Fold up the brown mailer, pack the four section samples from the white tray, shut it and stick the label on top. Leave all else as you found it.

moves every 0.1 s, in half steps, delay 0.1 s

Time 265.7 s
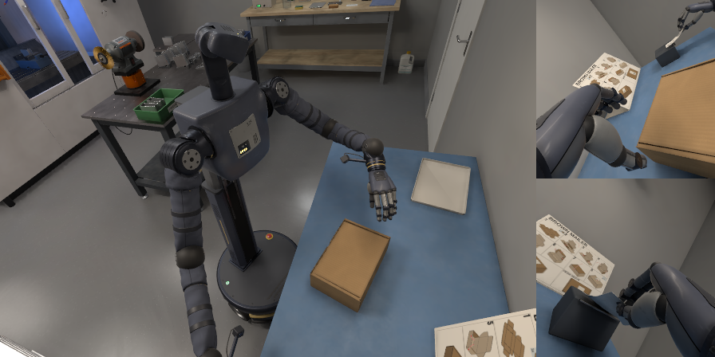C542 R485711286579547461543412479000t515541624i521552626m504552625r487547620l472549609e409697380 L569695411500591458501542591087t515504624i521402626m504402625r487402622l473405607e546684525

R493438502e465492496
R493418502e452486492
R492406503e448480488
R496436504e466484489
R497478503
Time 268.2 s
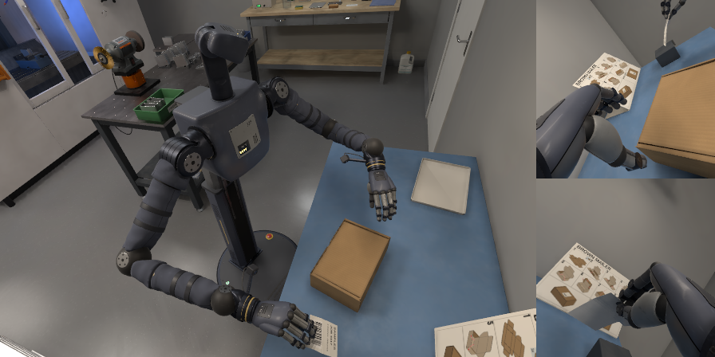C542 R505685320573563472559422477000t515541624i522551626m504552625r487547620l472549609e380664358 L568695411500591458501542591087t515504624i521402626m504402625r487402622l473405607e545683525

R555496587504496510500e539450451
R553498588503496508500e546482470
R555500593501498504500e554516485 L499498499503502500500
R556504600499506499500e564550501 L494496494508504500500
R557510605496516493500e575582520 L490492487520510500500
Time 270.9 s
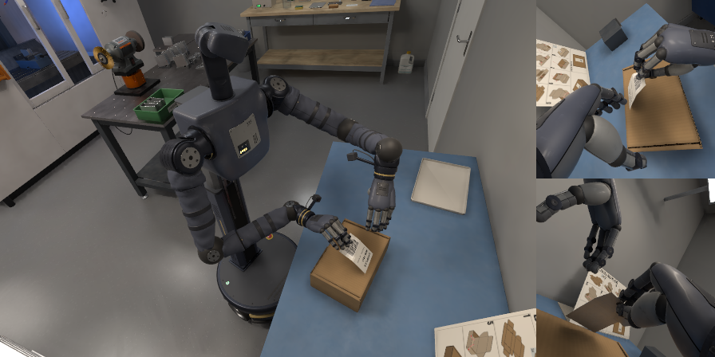C542 R538698384562547437533412467000t515541624i521551625m504552625r487547620l472549609e426701388 L561688402498599511527490596087t515504624i521402626m504402625r487402622l473405607e559666492

R485530510
R480530512e487502502
R479530513 L496502496
R482532513 L480512472
R486532511 L463524447
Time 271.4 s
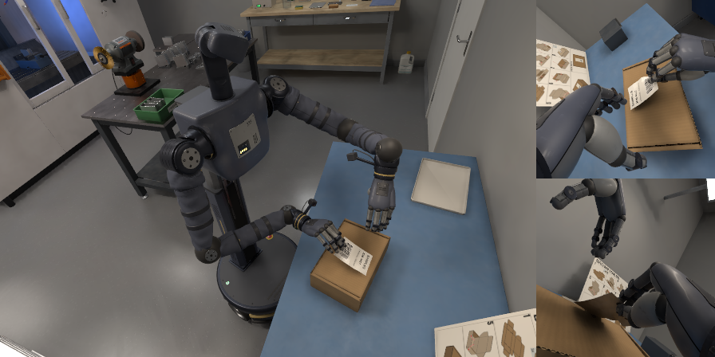C542 R534706387562547437533412467000t515541624i521551625m504552625r487547620l472549609e423702389 L560688402498599511527490596087t515504624i521402626m504402625r487402622l473405607e559666492

R490526504 L452536434
R493520502 L455548437
R496512501 L474558464
L493566490
L501568501
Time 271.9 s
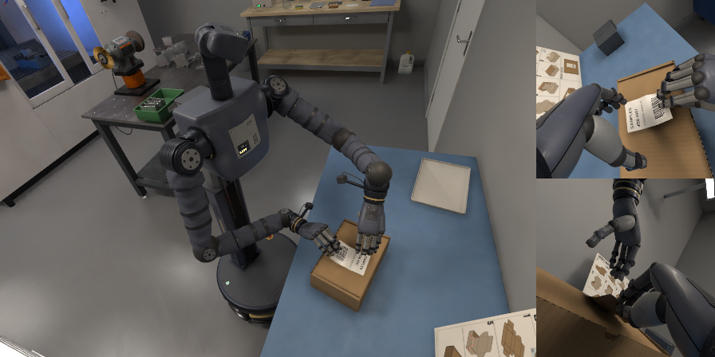C542 R531712388562547437533412467000t515541624i521551625m504552625r487548621l472549609e421703391 L550699388498599512527489596087t515504624i521402626m504402625r487402622l473405607e553670480

L501566501
R500500500 L499552499
L497536500
L494520503
R501502499 L492512509m500500501
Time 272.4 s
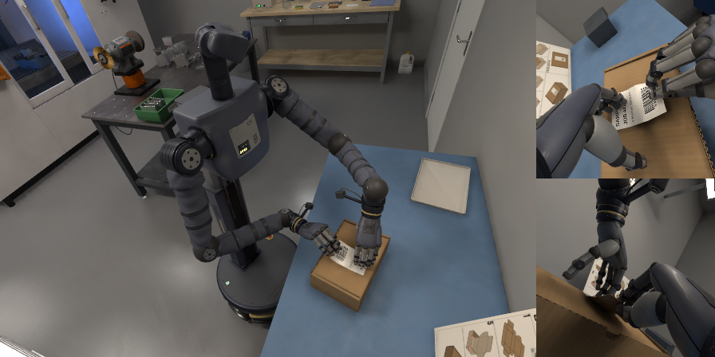C542 R531712389562547437533412467000t515540624i521550625m504552625r487548621l472549609e421703391 L550715388498599511527490596087t515504624i521402626m504403624r487402622l473405607e549676482

Ri499491496r501498499 L485512516
R501504499 L479512519
R503504497 L479512519
R504504499 L482512516i501502500
L487512510m501502501
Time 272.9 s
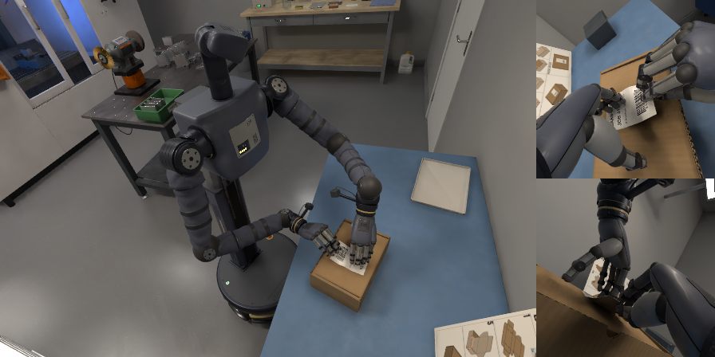C542 R532713389562547437533412467000t515540624i521550625m504552625r488549621l472549609e421703391 L546715391498600509526492596089t515504624i519400625m503401625r487402622l473405607e548678487

L493512507i503504501
Li503505501m502502501
hold
R503500497t502511496i499494498m500497499 Li502505501m503503501
R503498497t501504499i500498500m500499500r500499499 L497514506
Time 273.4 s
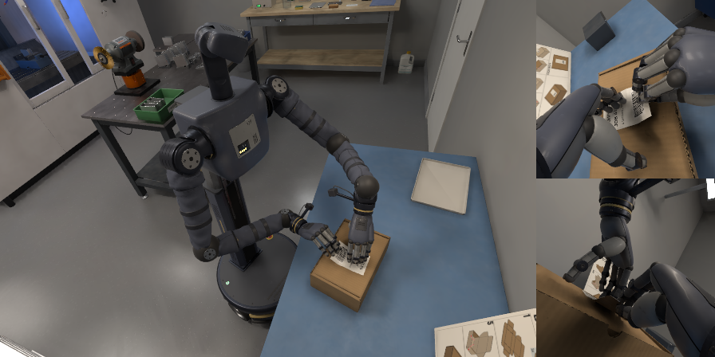C542 R532713389562547437533412467000t515540624i521550625m504552625r487549621l472549609e421703391 L545715391498600509526492596088t515504624i521402625m503401625r487402622l473405607e548678487

R503496497t500499500i500501500m500501500r500501500l500501500 L497516506
R501492499t500498500i500503500m500503500r500502500l500503500
R501492499t500498499i500505500m500504499r500503500l500504500 L497516506m502503501
R500492500t500498499i500506500m500505500r500504500l500505500 L497516506i499500500
R499490501t500490499i500514500m500512500r500514500l499515500 Li499498499
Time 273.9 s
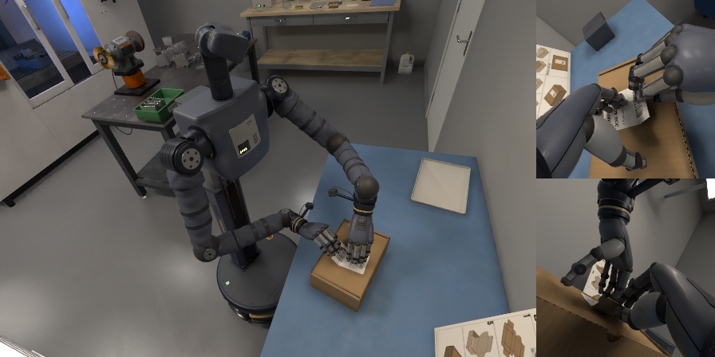C542 R532712388562547437533412467003t515535625i521552625m504554625r487552621l472551609e421703391 L545715391498600508527492596085t515504624i523405626m505403625r487402622l473405607e548679487

R497490503t500489499i500513500m500511500r500511500l500516500
R496492504t500491498r500509500l500512500 Li499498500
R492494506r500506500l501506500
R489494509l500503500 Lm499499501
R487496510t499502499 Lm499498502
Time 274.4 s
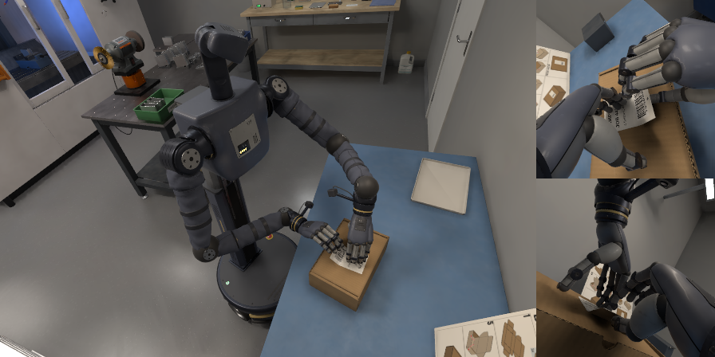C542 R531710389562547437533412467033t516519624i521567625m504567625r487566621l472569609e420703391 L545715391498600508527492596085t515504624i521403625m507406625r487402622l473405607e548679487

R486496511t499504500 Lm498496502
R486494511t499506500
R489496511t498507500 Lm497494502
Rt498508499 Lm497493502
Rt498508499 Lm496493501
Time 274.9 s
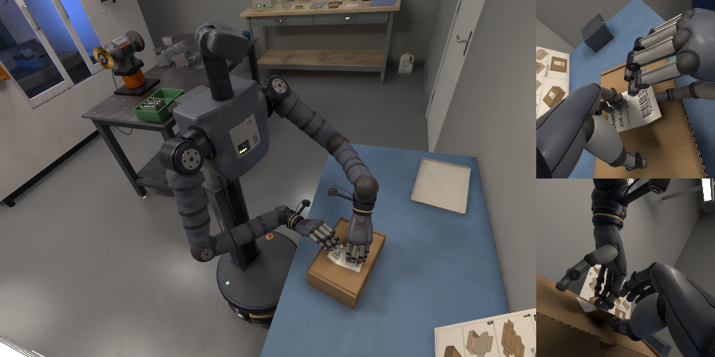C542 R529710391562547437533411467032t516520625i521567625m504567625r487568621l472570609e419703391 L545715391498600508528493596085t515504624i521403626m507406625r487402622l473405607e548679487

Rt498508499 Lm496492501
R497498503t499508499 Lm495492501
Lm495491501
R494498503 Lm495491500
R493500504 L507518501m495490500
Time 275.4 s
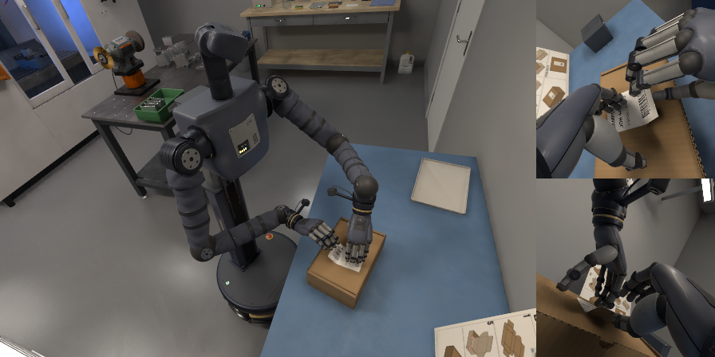C542 R528709391562547437533412467027t515525625i521567625m504567625r487568621l472570609e418703391 L544715391498600508528493596085t515504624i521403626m504405626r487402622l473404607e548679487

R492500506e496498496
R492502506t500499500 L507518501m497491500
R494502503t500497500
R496504501
R497504500
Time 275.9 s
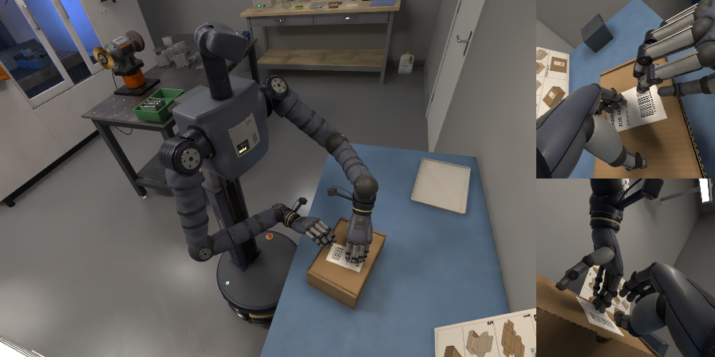C542 R525709393562547437533412467025t514527624i521567625m504567625r487568621l472570609e417703391 L545715392498600508528493596086t515504624i521403626m503403625r487402622l473404607e548679487

R497502500 L506516500m498491501
hold
Lm499492501
R503504497
hold
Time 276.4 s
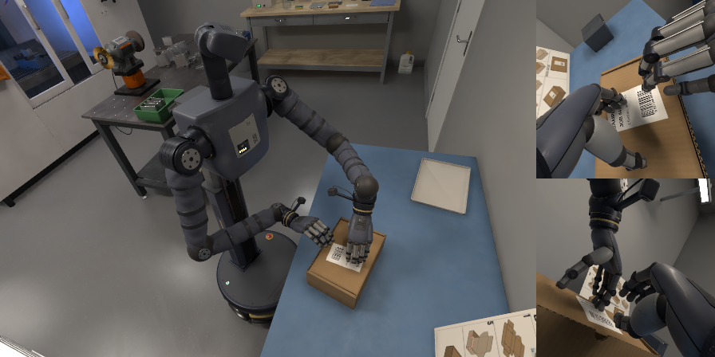C542 R525709394562547437533412467026t514526624i521567625m504567625r487568621l472570609e416703391 L545715391498600508528493596087t515504624i521403626m503402625r487402622l473404607e548678487

hold
Lm499493501
R504502496
R503504494
R503502494
hold
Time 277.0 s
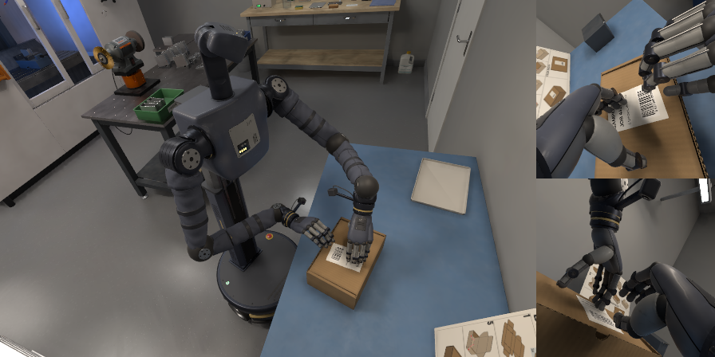C542 R525709393562547437533412467026t514526624i521567625m504567625r487568621l472570609e416703391 L545715391498600508527493596087t515504624i521403626m504402625r487402622l473404607e548678487

R503502497
Lm500493500
R493498504
R475488517 L504514501
R458490503509490511500 L503512503m499494501
R450498465522476529500e427460429 L501510501
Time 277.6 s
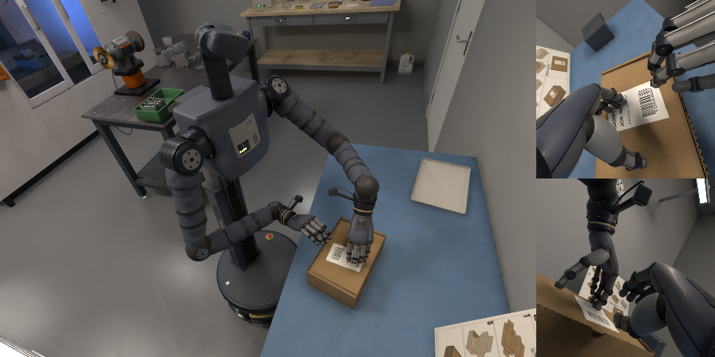C542 R520708395562550440537414466026t514526624i521567625m504567625r487568621l472570609e411702390 L545715392498600509527492596087t515504624i521403626m505401625r487402622l473404606e548678487

R447510437532468539500e418432395
R448518430534466542500e422410388
R465530444526474534500 Lm499496500
R495546468
R511552486
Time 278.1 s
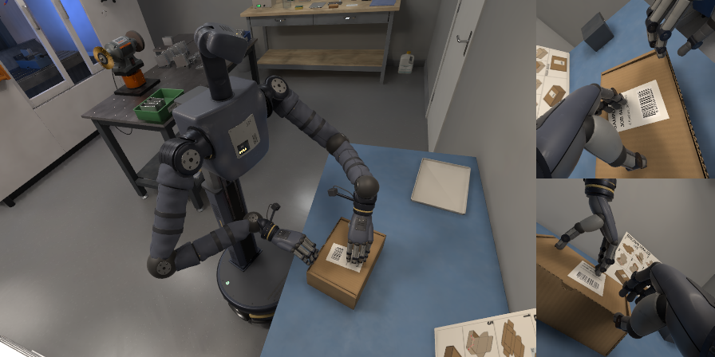C542 R509716382554578469568438461026t514526624i521567625m504567625r487568621l472570609e395685369 L545715391498600509527492596087t515504624i521403626m504402625r487402622l473404606e548678487

R508542497501500501500
R503526497 L493510507
R500514497 L478510517
Rm500500501 L458510529m500498501
L441510540m502501501
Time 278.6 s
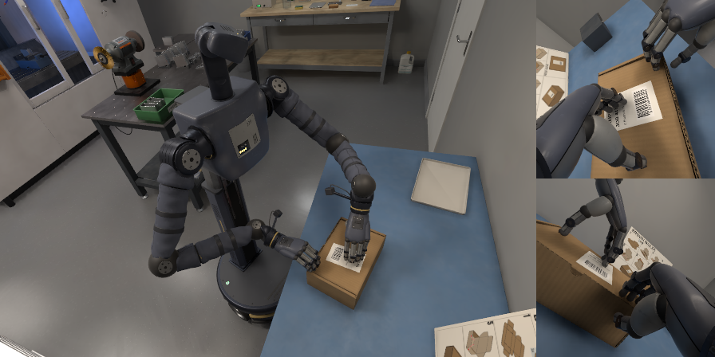C542 R510721382554578469568438461026t514526624i521567625m504568624r487568621l472570609e396687370 L541715395498600509527492596090t515504624i521403626m502396625r487402622l473404606e548680490

Rt501500501m500500502 L438510543504498501500m502504501
L450510537m503505501
L461508512m502506501
L469508478m502506501
L488506458m502505500
